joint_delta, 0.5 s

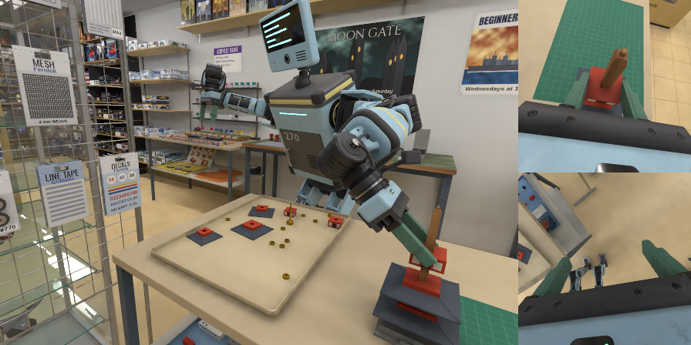R joints 132 60 -77 119 -79 104 -119, 438 -278 315, 17 0 -98, 0 -100 -1, 110. L joints 124 56 -117 54 58 -90 -70, 518 718 161, -24 72 -65, 95 32 0, 47. Torso joints 404. Base. Camera 976 865 386, -58 -78 -25, -81 59 3

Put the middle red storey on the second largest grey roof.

R499500499500499500500500 L455490508482503529519490
